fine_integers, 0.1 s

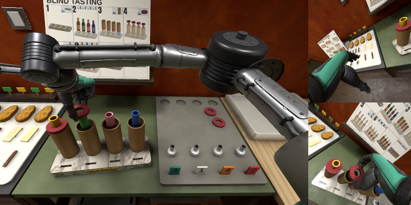R 518 40 236, 0 3 -100, 97 -26 -1, 51, tips 15 13 124, 24 79 125, 6 79 125, -10 43 56, -22 42 51. L 431 369 242, 0 0 -100, -100 0 0, 96, tips 15 12 123, 21 -106 124, 4 -106 125, -13 -107 122, -28 -104 102. Base. Head -22 33. Camera 125 -33 538, 72 -31 -62, -37 -93 4
51821,4010,23588,-24738,-18998,-192,5144,1482,1258,12421,2398,7933,12549,644,7871,12538,-991,4296,5572,-2178,4162,5054,43063,36934,24179,-22207,22218,-9,9600,1506,1200,12308,2110,-10567,12423,399,-10621,12530,-1254,-10690,12154,-2814,-10438,10222,0,0,0,-3763,5801

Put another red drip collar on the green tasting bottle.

51879,3810,22952,-24759,-19017,-375,3663,1619,3073,12146,2287,6903,12437,633,7061,12392,-1024,4237,5597,-2105,4081,5121,43079,36926,24169,-22208,22222,-8,9600,1505,1199,12309,2110,-10567,12423,399,-10621,12530,-1255,-10690,12154,-2815,-10437,10222,9,3,0,-3736,5777
